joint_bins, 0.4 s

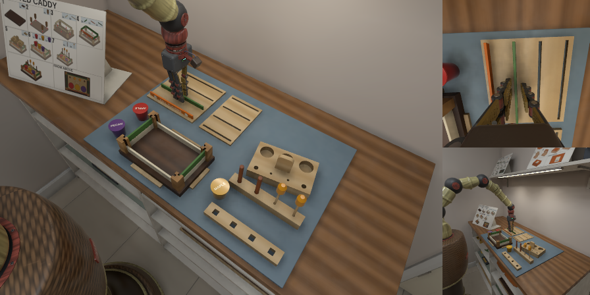R joints -33 40 28 66 0 45 -81, 617 384 36, 0 0 -100, 91 42 0, 21. Torso joints 312. Base. Camera 358 -326 695, 32 52 -79, 87 -49 3

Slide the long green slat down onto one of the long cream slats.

128 128 128 128 128 128 128 0 128 128 128 128
